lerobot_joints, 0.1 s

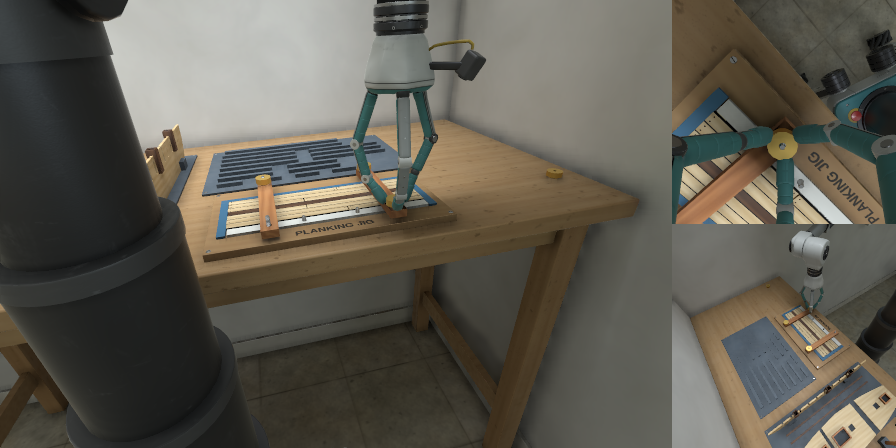R joints -13 54 -19 128 -137 89 98, 242 -249 862, 0 0 -100, -54 84 0, 19, tips 0 -17 199, 14 6 199, -12 8 199. Torso joints 527. Base. Camera -201 -196 1070, 87 6 -49, 4 -100 -6
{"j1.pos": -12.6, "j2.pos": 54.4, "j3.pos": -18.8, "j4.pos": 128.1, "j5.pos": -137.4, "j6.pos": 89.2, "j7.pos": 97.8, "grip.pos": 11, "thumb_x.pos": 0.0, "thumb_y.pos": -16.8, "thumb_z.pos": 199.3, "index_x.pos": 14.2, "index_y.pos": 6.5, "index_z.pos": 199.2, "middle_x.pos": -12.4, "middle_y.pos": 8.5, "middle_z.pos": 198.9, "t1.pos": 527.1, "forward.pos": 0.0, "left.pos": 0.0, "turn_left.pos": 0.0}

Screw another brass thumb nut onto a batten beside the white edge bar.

{"j1.pos": -15.0, "j2.pos": 49.8, "j3.pos": -14.5, "j4.pos": 128.6, "j5.pos": -139.9, "j6.pos": 92.7, "j7.pos": 114.5, "grip.pos": 2, "thumb_x.pos": 0.0, "thumb_y.pos": 2.1, "thumb_z.pos": 193.2, "index_x.pos": -7.5, "index_y.pos": -1.4, "index_z.pos": 191.2, "middle_x.pos": 2.5, "middle_y.pos": -6.1, "middle_z.pos": 191.4, "t1.pos": 527.2, "forward.pos": -0.1, "left.pos": 0.1, "turn_left.pos": 0.0}
